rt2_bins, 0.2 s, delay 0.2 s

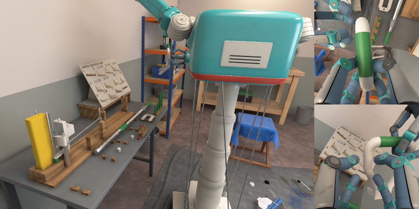R 308 300 437, 13 99 1, 96 -12 -26, 37, tips 0 -25 124, 25 0 123, 0 25 123, -26 0 123. L 365 337 481, 0 -3 -100, -68 73 -3, 0, tips 0 6 120, 5 0 119, 0 -5 120, -6 0 119. Base. Camera -920 295 584, 93 7 -37, 9 -99 4

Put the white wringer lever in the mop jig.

0 129 134 128 128 129 129 180 128 128 128 128 128 128 128 128 128 128 128 128 128 128 128 128 128 128 255 128 128 128 128 128 128 128 128 128 128 128 128 128 128 128
